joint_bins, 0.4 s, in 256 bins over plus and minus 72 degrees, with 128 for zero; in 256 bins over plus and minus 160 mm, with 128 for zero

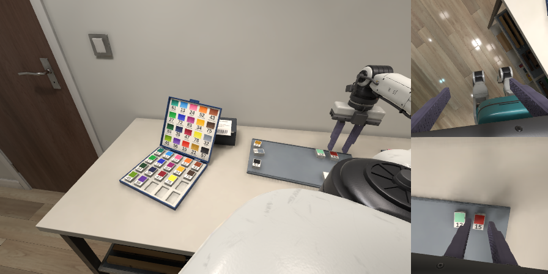R joints 92 122 -90 60 -92 91 12, 29 -789 56, 0 0 -100, -96 -28 0, 36. L joints 138 32 -91 111 -43 98 -98, 288 100 318, 0 0 -100, 0 -100 0, 128. Torso joints 291. Base. Head -55 35. Camera 121 -72 478, 47 -67 -57, -82 -57 0

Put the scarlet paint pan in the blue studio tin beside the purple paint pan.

130 129 122 129 129 124 129 72 128 128 128 128 128 128 128 255 128 128 128 128 128 128
